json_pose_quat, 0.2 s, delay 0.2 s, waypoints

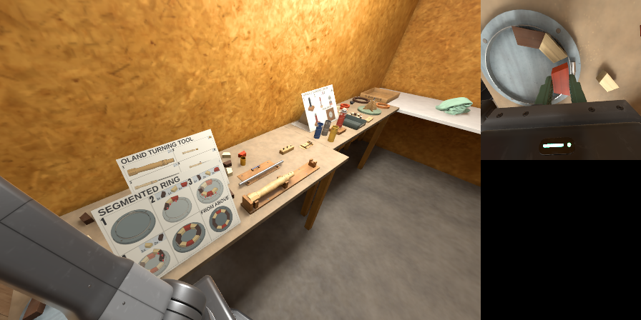R 437 240 83, 0 0 -100, 100 -3 0, 27. Base. Camera -100 -52 689, 63 -49 -60, -61 -79 0
{"arm": {"position": [0.437, 0.240, 0.083], "rotation": [0.000, 0.719, 0.695, 0.001], "gripper": 0.027}, "base": [0.000, 0.000, 0.000]}

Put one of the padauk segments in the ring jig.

{"arm": {"position": [0.437, 0.241, 0.071], "rotation": [-0.001, 0.720, 0.694, -0.003], "gripper": 0.000}}
